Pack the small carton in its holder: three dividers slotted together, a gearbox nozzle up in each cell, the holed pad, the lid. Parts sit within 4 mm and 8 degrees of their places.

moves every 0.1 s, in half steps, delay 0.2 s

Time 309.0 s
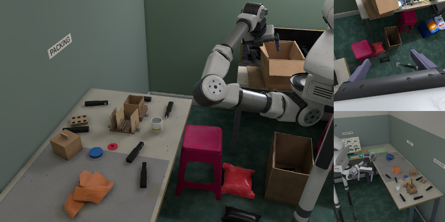C535 R601638552539582541590475464110e534631462

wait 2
R502498499502504501500
R506494498504508501500
R510488497505512503500
R513484496508516506500
R517482495512522507500
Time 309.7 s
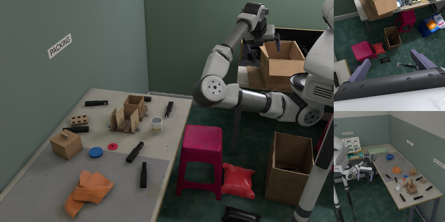C535 R602637551540582541589476460110e534631462

R521478492514528506500
R522472490517532508500
R525468487522536511500
R527466484524540512500
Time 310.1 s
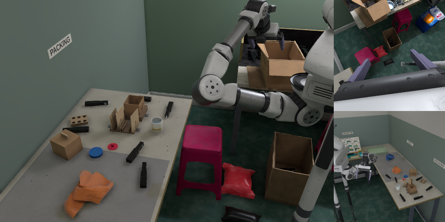C535 R606632550543580541581485444110e533633466

R526464482526544511500e493524543
R528460480530548512500e495524549
R526458474533550514500e495526551
R525458470537554513500
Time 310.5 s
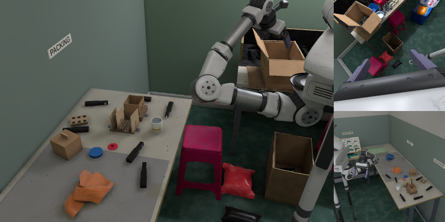C535 R611625547549577542562504421110e532636473

R522458467539556514500
R519458464544558515500
R516456460547560514500e506534567
R509458458550562515500
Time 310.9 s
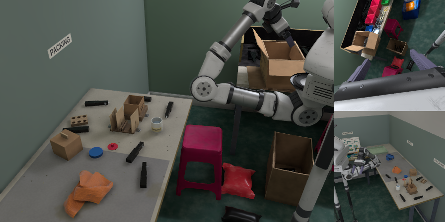C535 R616616540557571542526533409110e532641484

R502462456554564514500
R495464454558564513500e518538574
R491466453561566510500e525544584
R489468453557564503500e533546590
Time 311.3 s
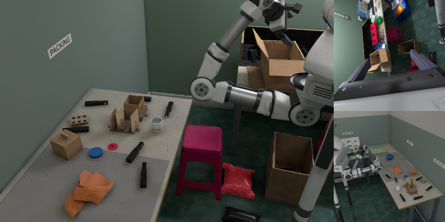C535 R617608531569562538482566427110e533648497

R490470457539556491500e543544594
R494472464511544478500e554542599
R501476473482534472500e565538600
R504476478463530473500e575530600
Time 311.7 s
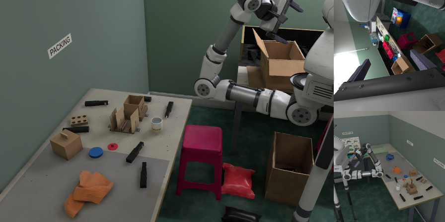C535 R615602522583549526461586466110e540657515

R501478481454532475500e581524592
R494480485449534481500e591528589
R489484491448536485500e595528580
R486490495447538490500e601530572
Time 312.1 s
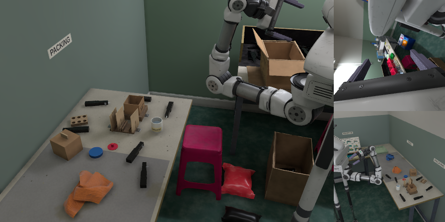C535 R615597518594534495468582452110e555664536

R486494502448540494500e609532565
R484496509448542498500e614530558
R480500512449546504500e617528549
R468504503451556509500e619524540
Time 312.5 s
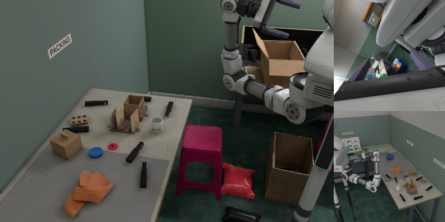C535 R612595518589518459457563435110e576670551

R438508478458572520500e610514530
R407512457470582527500e588506519
R386514455485582529500e566494513
R374520464496578532500e555492510
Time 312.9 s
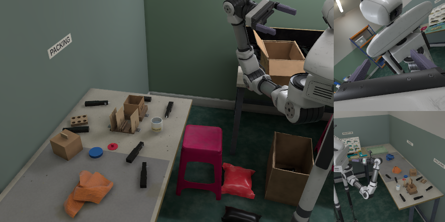C535 R602596516560505421425536445110e600675560

R366526479507572533500e544486509
R359534491517566533500e533478507
R354544499528558534500e521470507
R353554501536548534500e508462506
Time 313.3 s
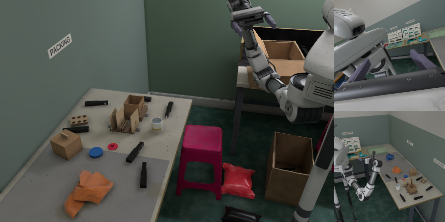C535 R576601510509512401401514492110e612674562

R354564505545538529500e495454505
R357576508554530522500e491448505
R364594513562520514500e482440503
R381612518566512505500e482442501
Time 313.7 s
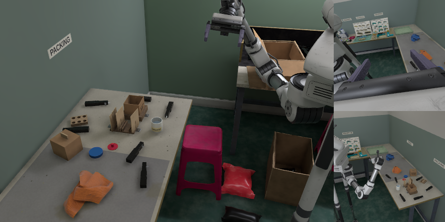C535 R546613511474536410404490524110e614667563

R403622525562506493500e483442498
R427620530558502486500e482444497
R446614536553500483500e480452495
R462604542551498482500e484452494
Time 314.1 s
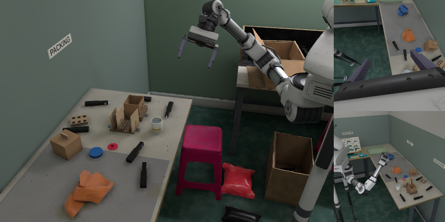C535 R524637516468570436405478523110e611655563

R475592546547496481500e486456494
R485580550543496482500e488460493
R491570550539496483500e488464493
R497560551535496484500e492470494
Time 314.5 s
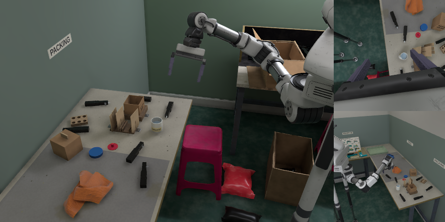C535 R517658525480591463402484513110e608646562

R503550547531496485500e492474494
R504542545525496487500e496476495
R504532538522496488500
R505526532518496491500
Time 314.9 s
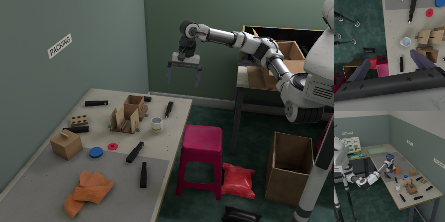C535 R517670535492599486401493507110e606640561

R505520526514498492500
R505514519511498493500
R503506512507498496500
R502502506
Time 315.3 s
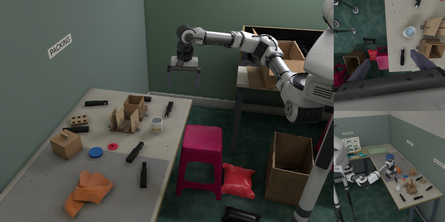C535 R518676542499600498400499505110e605637560

hold
hold
hold
hold
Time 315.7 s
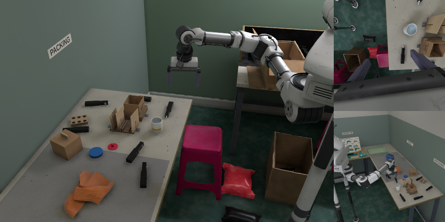C535 R518676543500600500400500504110e605636560

B503503498
B507508496
B513514493
R498502499 B518520490
B522525487
B525528485
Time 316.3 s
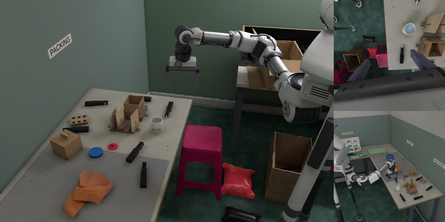C535 R515676544500600500400500505110e602636560

B529532483
B533535481
B535539480
B537541479
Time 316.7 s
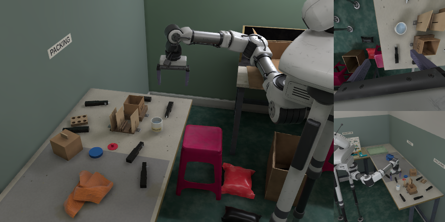C535 R505676547500600500400500509110e592636560

B539542478
B540543477
B540543477
B540543477
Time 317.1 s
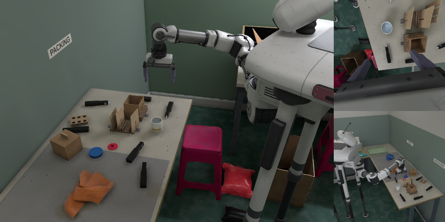C535 R489676553500600500401500515110e577636561

B539542478
B537541478
B535538480
B532535481
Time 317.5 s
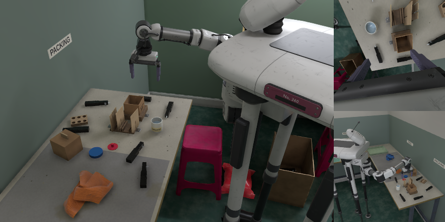C535 R473676561500600500402500522110e562636562

B529532483
B525528485
B521524488
B517519490
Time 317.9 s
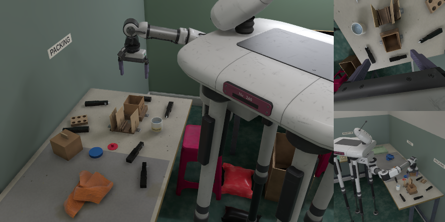C535 R460676569500600500404500527110e549636565

B513514493
B508508496
hold
hold
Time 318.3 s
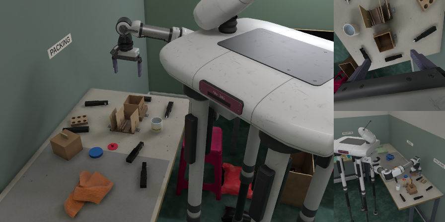C535 R453676573500600500405500530110e541636566

R500500496 B500500500
R488510477500498500500e497478495
R477524453500496500460e487472494
R470536434499496498460
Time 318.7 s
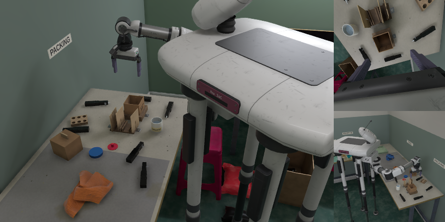C535 R452676573500600500405500530110e541636566

R465544426499496498460
R462554425
R465556426500498500460
R467558429498496501460
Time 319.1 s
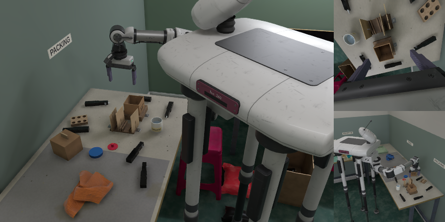C535 R447683561501600500404501528101e536634566

R469558432498496501460
R473554444500496500460
R479544457500496500467
R488524477
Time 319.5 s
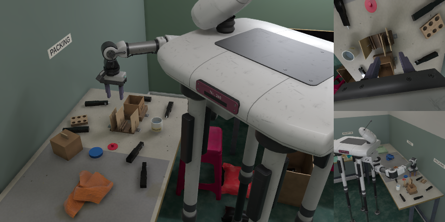C535 R440695546501600500403501525044e527638567

hold
R500500500
hold
R501502502
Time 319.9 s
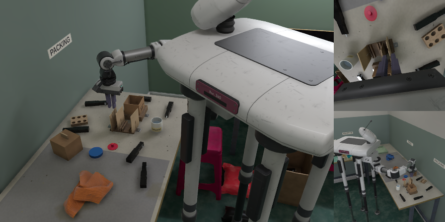C535 R437701540501600500403501524011e523640567

R501516502
R500530500
R500534500
R500532500
R500524500
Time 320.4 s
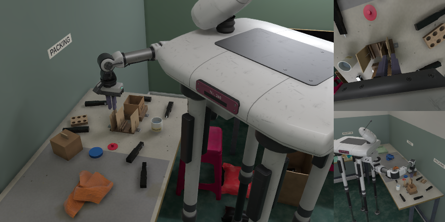C535 R437704540501600500403501524011e523642567

R500516500
R502508499
hold
R500500500
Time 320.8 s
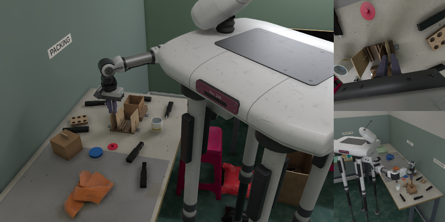C535 R437709540501600500403501524011e523644568

R498500501500500500489
hold
R500500500
hold
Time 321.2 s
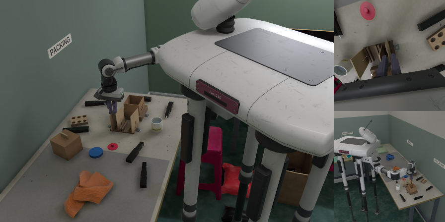C535 R437710540501600500403501524011e523644568

hold
hold
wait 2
R500484500
R500466500
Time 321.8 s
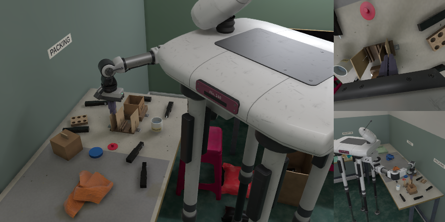C535 R437710540501600500403501524001e523644568

R502444499
R503430501
R506414506
R510406513
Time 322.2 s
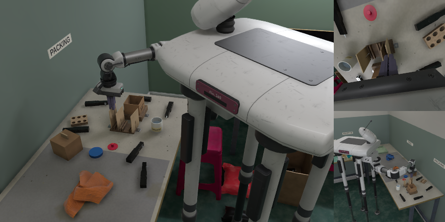C535 R437701540501600500403501524001e523641567

R518406522
R524412532
R535430547
R546450561
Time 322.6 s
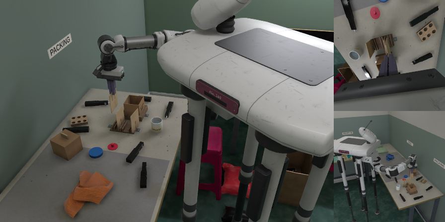C535 R440682543501600500403501524001e526632566

R552480571500498500500
R554508575
R549538571
R544556562
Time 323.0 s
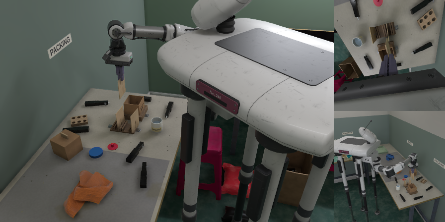C535 R451674558500600499403501523001e539631565

R532560546
R520552530
R511532514
hold
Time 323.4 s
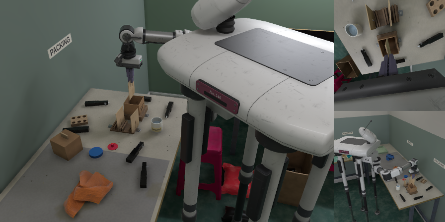C535 R457684568500600499403501523001e546636566

hold
R500500500
hold
R499502498503500498500
R498504497505500497500
R498504497508500498500
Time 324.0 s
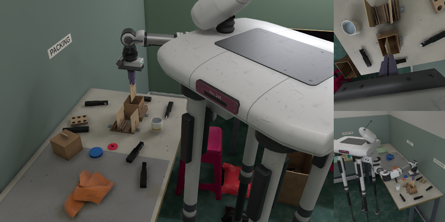C535 R458687569501600499403501523001e548638566

R498506497508500498500
R498506497
R498508497
R501508497
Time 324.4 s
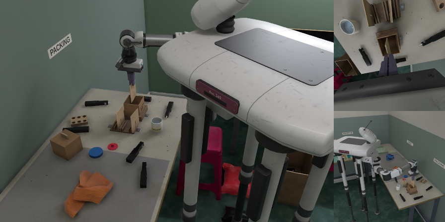C535 R458688568502600504403501523001e547637566

R500506496
R501506497
R500510500498500501500
R501514506494500501500
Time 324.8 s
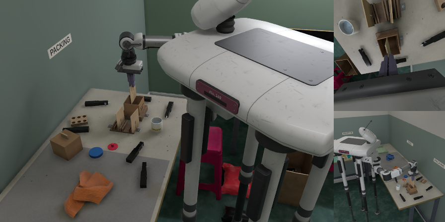C535 R458690568503600505403502523001e547637566

R502518508489500502500
R501518506
R500514504
R501508502
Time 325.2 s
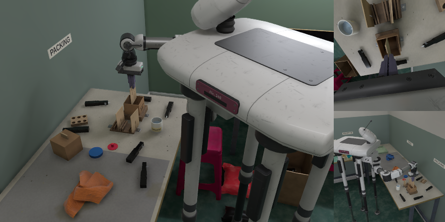C535 R458693568502600500403502523001e547641567

R500504500
R500502500498500501500
hold
R500502500
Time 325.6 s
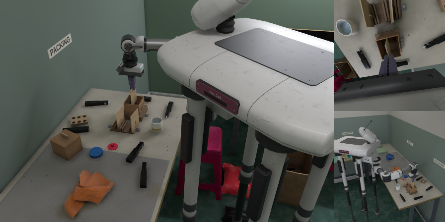C535 R458694569502600500403502523001e547641567

R500514500
R500530500
R500542500
R500546500
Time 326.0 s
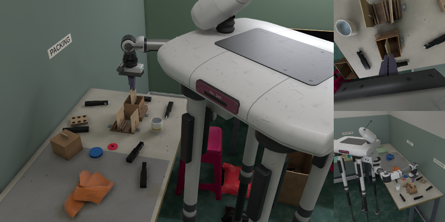C535 R458697569501600499403502523001e548643567

R500546500
R500540500
R500528500
R500518500
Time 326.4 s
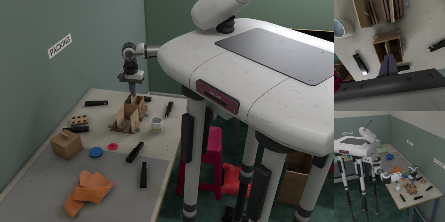C535 R458705569501600499403502523001e548647567

hold
R500504500
hold
hold
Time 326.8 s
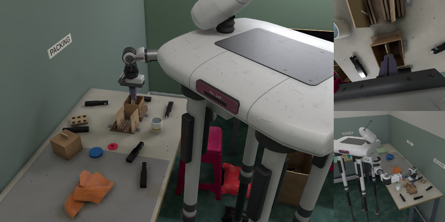C535 R458709568501600499403502523001e548649567

R500500500500500500513
hold
hold
hold
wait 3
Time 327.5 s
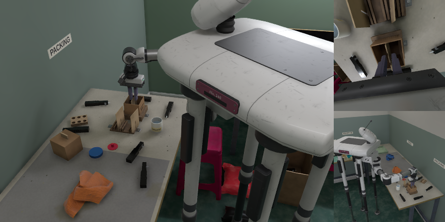C535 R458709568501600499403502523014e548649568

hold
R497482495
R493464488500502500510
R481456469500504500500
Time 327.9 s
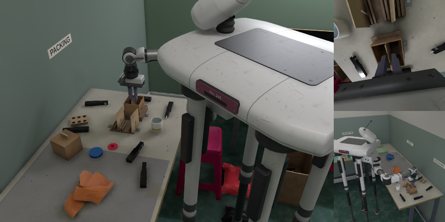C535 R458709568501600499403502523014e548649568

R469462449500506500500
R458476430500508500500
R454488423500508500500
R458500430500508500500
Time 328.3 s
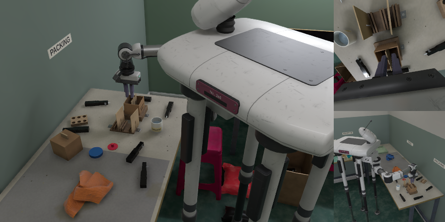C535 R453701561501600499403502526020e544644568

R467506445500508500500
R481508469
hold
hold
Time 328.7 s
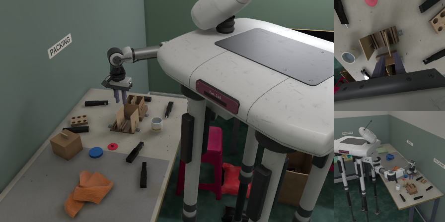C535 R446701548502600500405502532024e534642568

hold
R500514500
R500528500e502522503
R500536500
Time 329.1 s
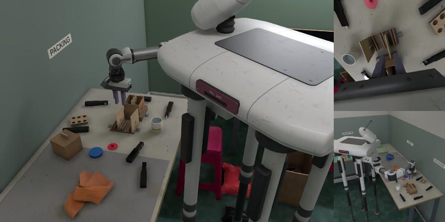C535 R445701547502600499405502532024e533642568

R500532500
R499524498
R499516498
R500508500
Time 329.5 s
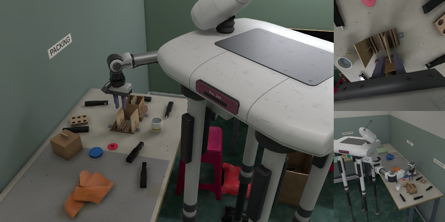C535 R445708547502600499405502531024e533646569

hold
hold
R500500500500500500476
hold
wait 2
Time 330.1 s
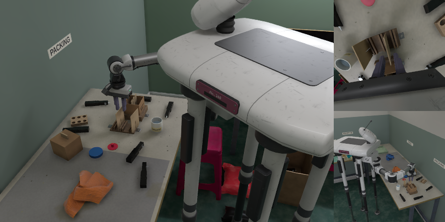C535 R445709547502600499405502531024e532647569

hold
hold
hold
hold
